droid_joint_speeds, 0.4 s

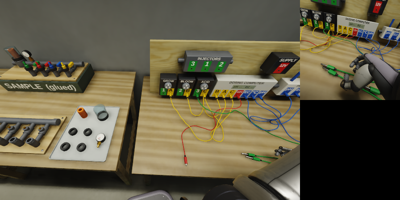R joints 133 66 -79 74 -95 90 85, 169 -577 51, 29 54 -79, 88 -47 0, 14, tips 14 20 90, 14 58 91, 5 37 62, -8 34 55. Torso joints 712. Base. Head -12 48. Camera 127 -19 603, 66 -14 -74, -21 -98 0

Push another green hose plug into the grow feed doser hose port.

[-0.02, -0.08, 0.12, 0.26, -0.03, -0.11, -0.19, 0.82, 0.000, 0.000, 0.000, 0.000, 0.000, 0.000, 0.000, 0.000, 0.000, 0.000, 0.000, 0.000, 0.000, 0.000, 0.000, 0.000, 0.00, 0.00]
